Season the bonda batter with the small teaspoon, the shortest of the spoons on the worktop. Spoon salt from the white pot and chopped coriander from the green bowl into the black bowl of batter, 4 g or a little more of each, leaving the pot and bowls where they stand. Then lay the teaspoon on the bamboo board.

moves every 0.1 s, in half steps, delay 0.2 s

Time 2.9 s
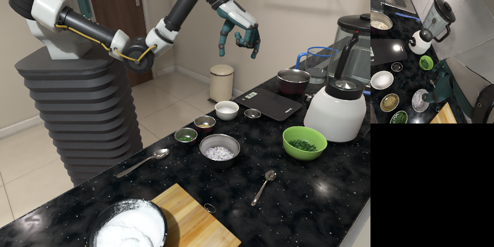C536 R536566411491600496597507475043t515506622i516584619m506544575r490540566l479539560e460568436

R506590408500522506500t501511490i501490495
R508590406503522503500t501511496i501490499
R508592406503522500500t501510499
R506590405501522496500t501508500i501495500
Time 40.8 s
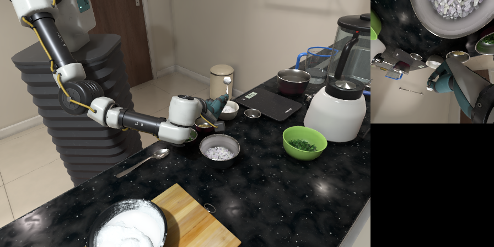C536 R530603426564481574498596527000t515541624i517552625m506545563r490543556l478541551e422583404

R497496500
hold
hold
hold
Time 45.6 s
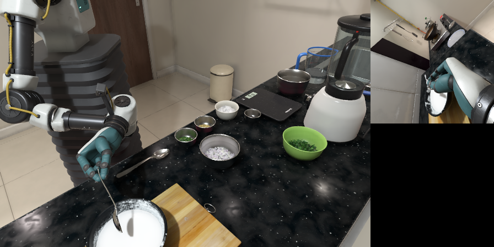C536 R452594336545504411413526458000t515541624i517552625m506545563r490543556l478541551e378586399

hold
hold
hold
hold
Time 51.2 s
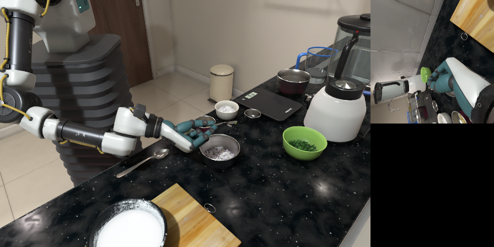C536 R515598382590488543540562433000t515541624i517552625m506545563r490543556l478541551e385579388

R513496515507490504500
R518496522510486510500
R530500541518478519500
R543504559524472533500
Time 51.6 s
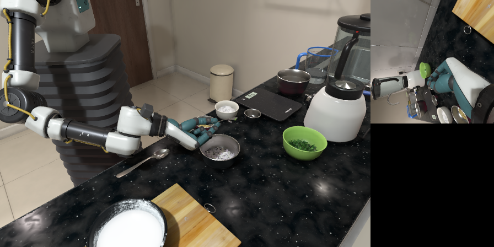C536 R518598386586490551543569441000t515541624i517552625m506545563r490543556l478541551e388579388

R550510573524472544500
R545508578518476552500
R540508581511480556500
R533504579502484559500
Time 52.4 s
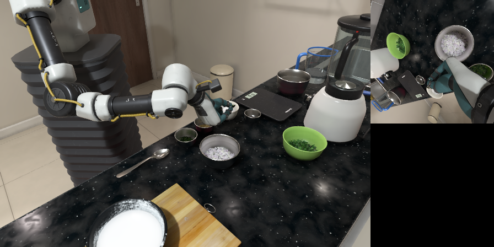C536 R532603415565533568499590457000t515541624i517552625m506545563r490543556l478541551e422579398

R502492540484502529500
R499494516493500513500
R494498500
hold
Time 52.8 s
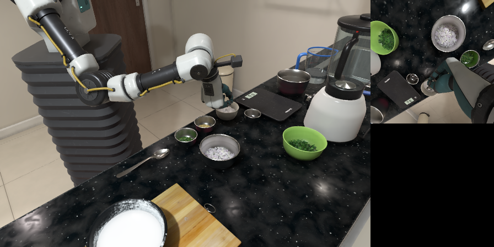C536 R533602423556555562478582448000t515541624i517552625m506545563r490543556l478541551e434577407

hold
hold
hold
R496498504
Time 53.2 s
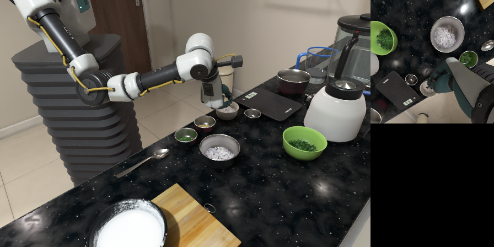C536 R533602423556555563478582448000t515541624i517552625m506545563r490543556l478541551e435577407

hold
R496498502
hold
hold
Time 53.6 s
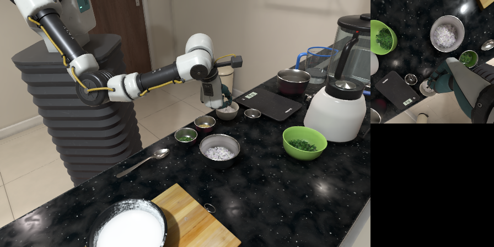C536 R532603423556555563478582448000t515541624i517552625m506545563r490543556l478541551e434577407

R497520503493500499500
R497544503487502499500
R496554504486502501500
R496546504489502500500
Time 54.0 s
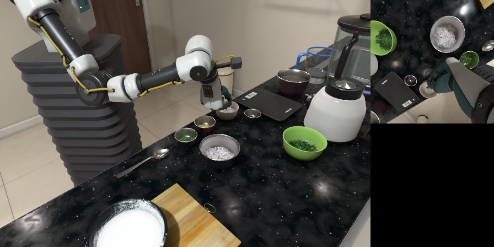C536 R532607423556557560478580444000t515541624i517552625m506545563r490543556l478541551e433579408

R498536511
R499528516501502499500
R499522521510500498500
R500522524515500498500
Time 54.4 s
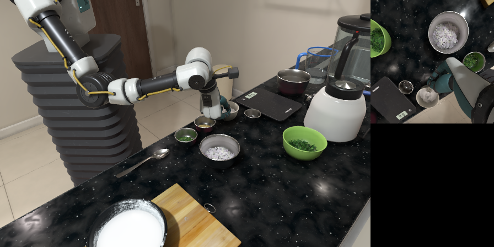C536 R532616424557559557478578441000t516541624i517552626m506545563r490543556l478541551e432581412

R500522524521500498500
R499520518527500498500
R499512507531500496500
R498502496535500494500
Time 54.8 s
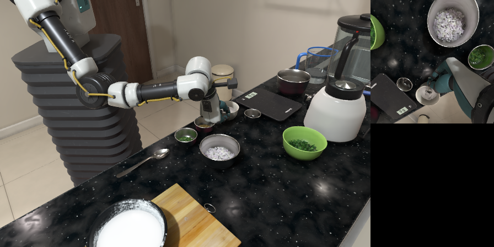C536 R532621429557550565479586453000t516541624i517552626m506545563r490543556l478541551e431582412

R495496490537500493500
R494492489537500493500
R494490492538502494500
R494488492538502494500
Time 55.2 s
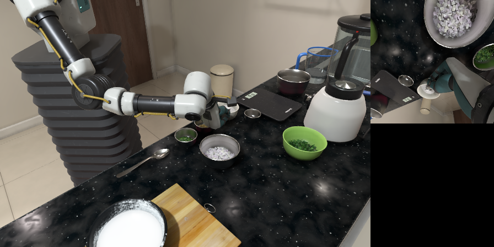C536 R532620428559530575482595476000t516541624i516552626m506545563r490543556l478541551e429581408

R495488493538502491500
R494484492538504491500
R493466496535506489500
R490446502531508488500
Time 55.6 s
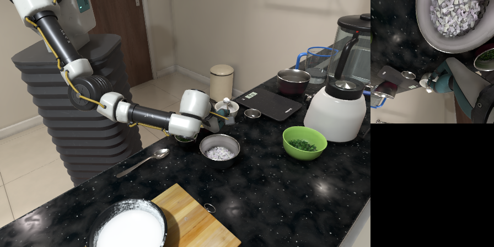C536 R532617426561507579486599502000t516541624i516552626m506545563r490543556l478541551e428581405

R489432506529510483500
R489430509528510485500
R492452506518506489500
hold
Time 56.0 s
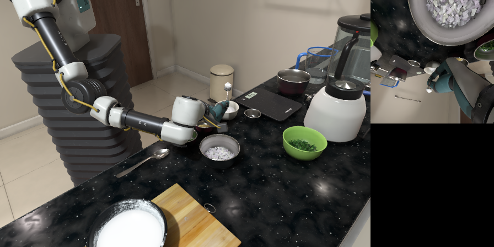C536 R530604426566483573497597525000t516541624i516552626m506545563r490543556l478541551e422583404

Rt504521491i505478489
R500496503
R500496503
hold
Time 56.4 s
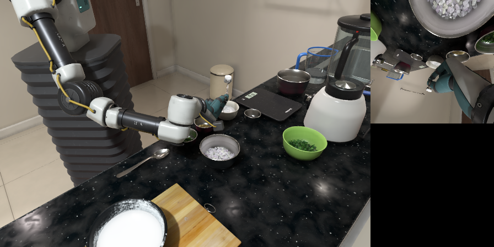C536 R530603426566481573498596527000t516541624i517552625m506545563r490543556l478541551e421583404

hold
hold
hold
hold
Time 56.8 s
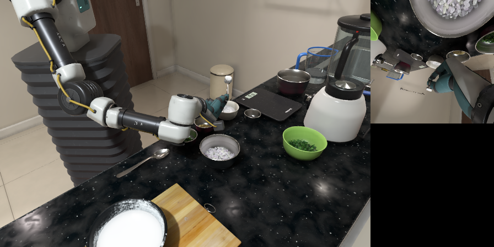C536 R530603426566481573498596527000t516541624i517552625m506545563r490543556l478541551e421583404

hold
R488488457508516500500
R480478410514530499500
R471478384514540499500
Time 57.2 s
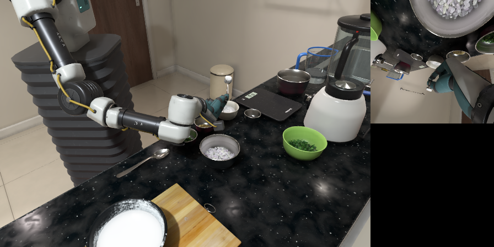C536 R530602423568480570499596528000t515541624i517552625m506545563r490543556l478541551e420583402

R469480387511544500500
R465488391507550498500
R462494394503552497500
R458500401500552497500
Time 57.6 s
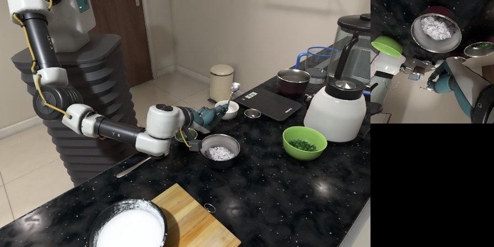C536 R525599398586475545509593535000t515541624i517552625m506545563r490543556l478541551e405581392

R454502406497552497500
R450502410494554497500
R444504416494552497500
R439504422494552497500
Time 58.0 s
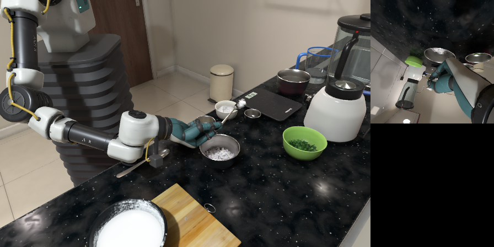C536 R516599377596474512522594527000t515541624i517552625m506545563r490543556l478541551e389576384

R438502429494552500500
R450498448497540500500
R465496470499526499500
R475498483500518500500
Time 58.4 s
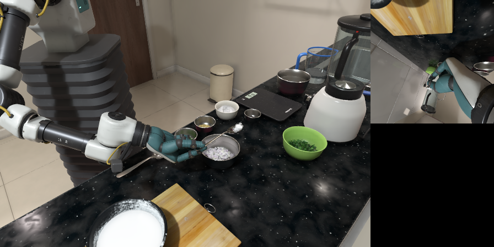C536 R504600361595474481529594516000t515541624i517552625m506545563r490543556l478541551e377570380

R480494487499516499500
R480494487499516499500e483504509
R478498485500518500500
R475500485501518501500
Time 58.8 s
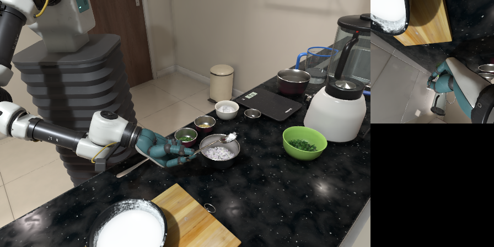C536 R498600356592473470531594512000t515541624i517552625m506545563r490543556l478541551e373568379

R477496484500516500500
R478496485500516500500
R478498485500516500500
R478496485500516500500
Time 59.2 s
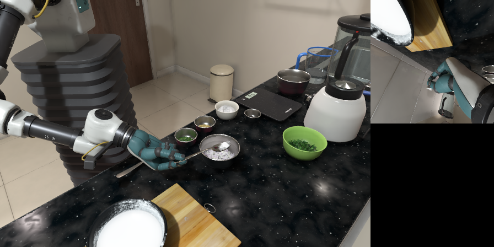C536 R493601352588474460532594509000t515541624i517552625m506545563r490543556l478541551e370566378

R477496484497516500500
R475496483499518499500
R457498476501526499500
R434498469504538501500
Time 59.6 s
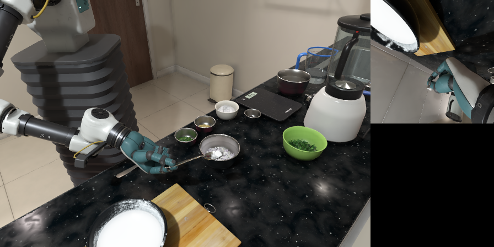C536 R487601348583474450533594504000t515541624i517552625m506545563r490543556l478541551e367564377

R415500465506546503500
R410500468507548501500
R407500471507548501500
R406500475507550501500
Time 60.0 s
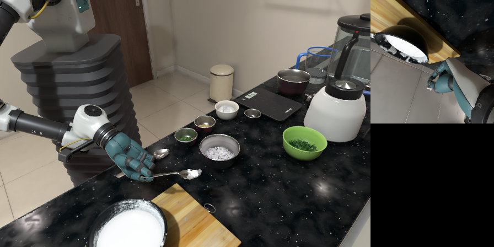C536 R471601340565477428532595499000t515541624i517552625m506545563r490543556l478541551e363557375

R405502482507550501500
R405502488507548501500
R432498494499534518500
R469494498489518541500
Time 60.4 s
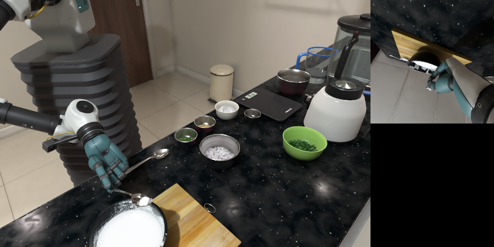C536 R450602335538482410530595494000t515541624i517552625m506545563r490543556l478541551e359551372

R494490500484506556500
R501490501481502562500
R501490501481502562500
R500490503481502564500
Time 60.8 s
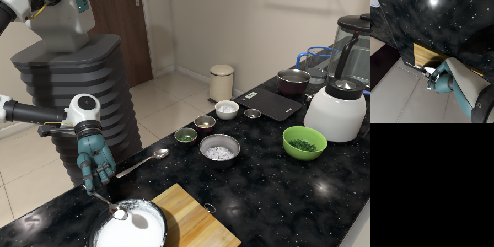C536 R446601334537485408497598482000t515541624i517552625m506545563r490543556l478541551e359559377

R504486504481500564500
R507484504480500563500
R513482504481500562500
R517480508481500562500
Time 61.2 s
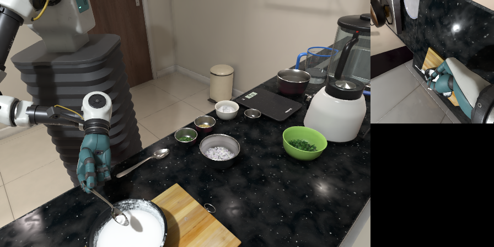C536 R446599334542490410456584470000t515541624i517552625m506545563r490543556l478541551e364574388

R520480508481500562500
R522480509481500564500
R520480508481500562500
R520480508482500557500
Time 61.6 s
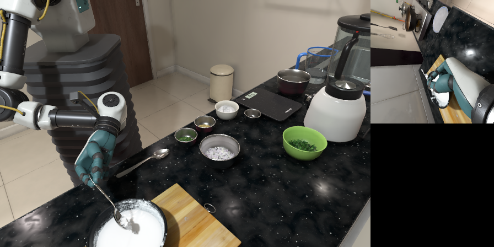C536 R450596336545499411422548460000t515541624i517552625m506545563r490543556l478541551e373583396

R514486505489500539500
R506492503494500519500
R501496501t503522490i504478490
hold
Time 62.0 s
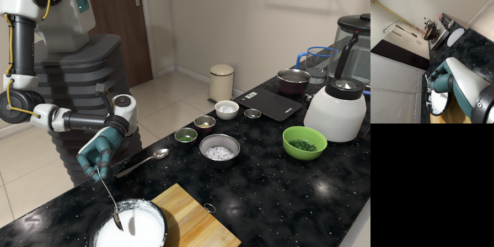C536 R452594336544503410413527458000t515541624i517552625m506545563r490543556l478541551e378586400

hold
hold
hold
R503496500
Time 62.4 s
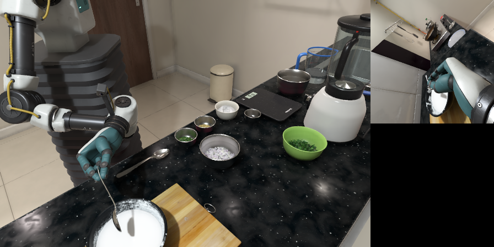C536 R452594336545502410413526458000t515541624i517552626m506545563r490543556l478541551e378586400

hold
hold
hold
hold
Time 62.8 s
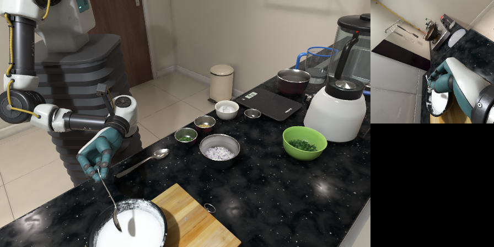C536 R453594336545502410413527458000t515541624i517552626m506545563r490543556l478541551e378586399

hold
hold
hold
hold
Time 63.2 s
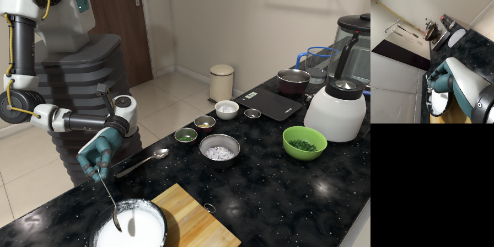C536 R453594336545502410413527458000t515541624i517552626m506545563r490543556l478541551e378586399

Rt505521491
hold
hold
hold
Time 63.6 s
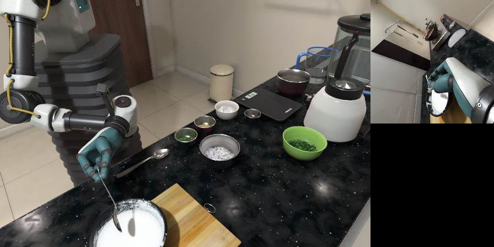C536 R453594336545502411413527458000t515541624i517552626m506545563r490543556l478541551e378586399

R515494492496488477500
R529490483494476454500
R536488479495468441500
R536490482501466441500
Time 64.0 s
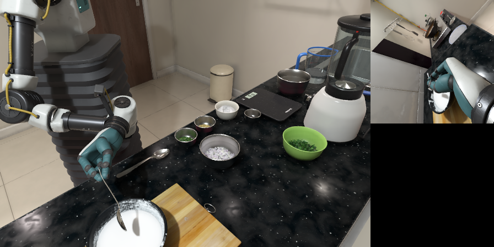C536 R456593334551493414422538451000t515541624i517552626m506545563r490543556l478541551e377585397

R535494489506466443500
R537496496512466443500
R537500501519466444500
R537504504525466447500
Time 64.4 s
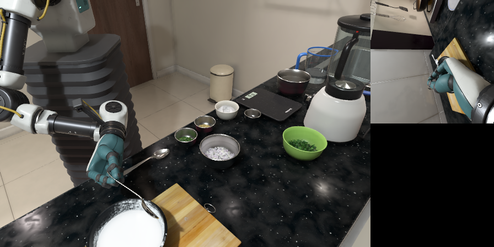C536 R463591331562472427456565438000t515541624i517552626m506545563r490543556l478541551e371579391

R537510510531466449500
R539514514535466453500
R540518521541466459500
R543520527545466463500
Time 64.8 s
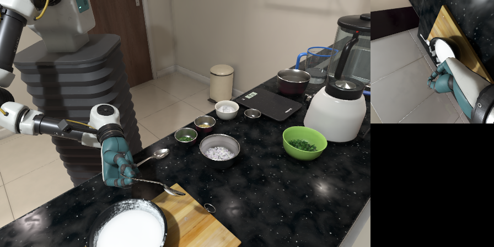C536 R471593333566463435497586448000t515541624i517552626m506545563r490543556l478541551e368572385

R549522535548464468500
R554524542549462474500
R566524553546456483500
R580520563541448489500
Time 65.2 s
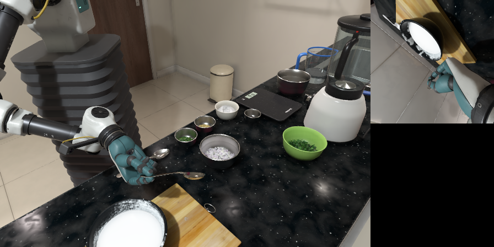C536 R480598340573467441527594482000t515541624i517552626m506545563r490543556l478541551e367567380

R599510578525438496500
R615502593508428500500
R619494604501422501500
R610490613501422501500
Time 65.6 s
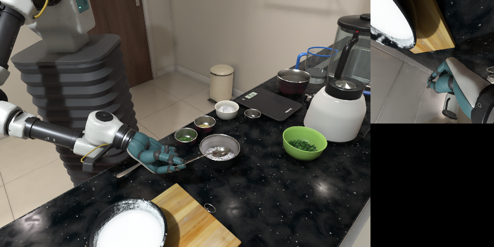C536 R499601356591473469532594513000t515541624i517552626m506545563r490543556l478541551e374570381

R595490621501424501500
R580490629501426501500
R567490636497426503500
R555492644493430505500
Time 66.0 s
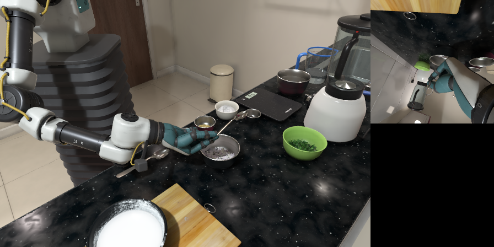C536 R520600385594474524519593530000t515541624i517552626m506545563r490543556l478541551e392579387

R544492647482432508500
R531494643468438511500
R522498627457444514500
R515502601447452516500
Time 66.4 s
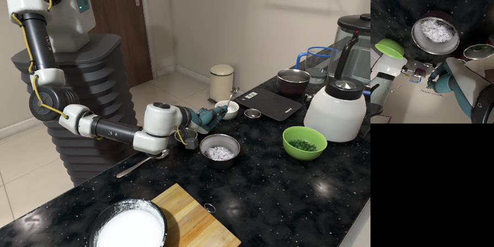C536 R527600411578483561502597524000t515541624i517552626m506545563r490543556l478541551e411582395

R513504569438464519500
R514502538433476520500
R517496505430490520500
R520486478429502518500
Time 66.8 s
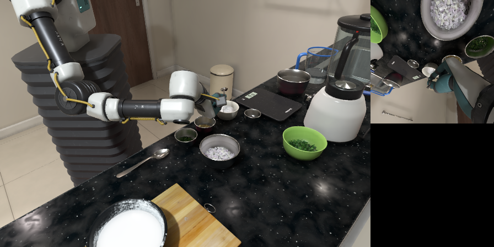C536 R529603427559520578488598483000t515541624i517552626m506545563r490543556l478541551e424580402

R520480470440508515500
R512484481466506507500
R503494494489502503500
R497498500
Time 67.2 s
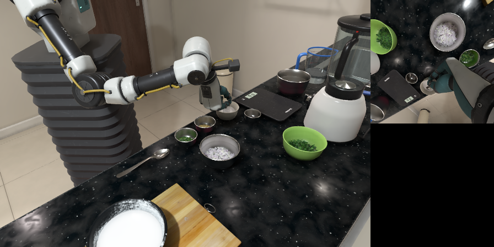C536 R532602422557554562479583448000t515541624i517552626m506545563r490543556l478541551e433578406

Rt506521491i504477489
hold
hold
R499496504
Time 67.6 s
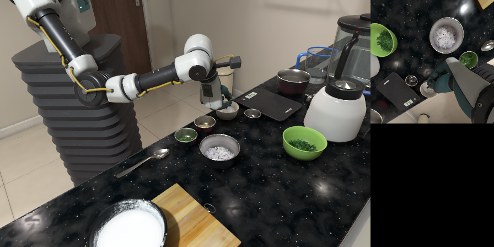C536 R532603421557554562478582448000t516541624i517552626m506545563r490543556l478541551e434578406

R496494504
hold
hold
hold
